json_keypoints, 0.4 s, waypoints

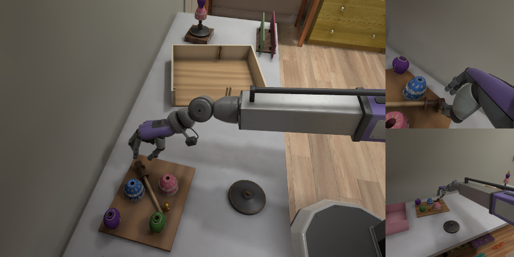R 931 36 78, 28 25 -93, 95 9 31, 27, tips 15 27 122, 23 68 123, 6 69 123, -8 32 78, -18 32 70. Camera 745 487 730, 6 -66 -75, -99 -13 4
{"arm": {"points": [897.7, 6.3, 188.9, 909.3, 33.7, 70.3, 953.7, 37.9, 84.9], "thumb": [14.8, 26.6, 121.8], "index": [23.4, 68.4, 123.3], "middle": [6.2, 68.6, 122.7], "ring": [-8.3, 31.7, 78.0], "little": [-18.2, 32.5, 70.2]}}

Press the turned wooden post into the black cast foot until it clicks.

{"arm": {"points": [886.0, 45.6, 191.3, 905.5, 40.7, 70.6, 948.0, 54.5, 86.3], "thumb": [14.8, 26.2, 122.0], "index": [23.4, 68.7, 122.8], "middle": [6.1, 68.1, 122.5], "ring": [-8.6, 30.8, 76.7], "little": [-17.6, 32.7, 70.0]}}
